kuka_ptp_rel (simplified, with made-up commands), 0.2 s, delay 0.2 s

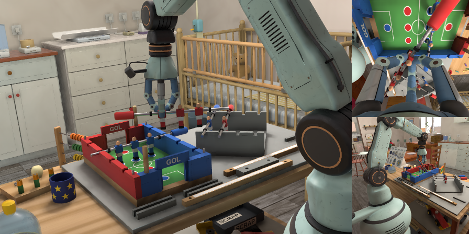R joints 81 20 95 16 62 27, 92 -491 182, 5 -1 -100, -42 -91 -1, 7, tips 0 -14 147, 6 8 144, -7 8 144. Torso joints 163. Base. Camera 519 505 489, -41 -87 -29, -89 44 -7

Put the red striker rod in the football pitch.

PTP_REL {A1 -3.97, A2 1.56, A3 -0.43, A4 0.99, A5 -2.20, A6 -8.00}
GRIP(0.0)
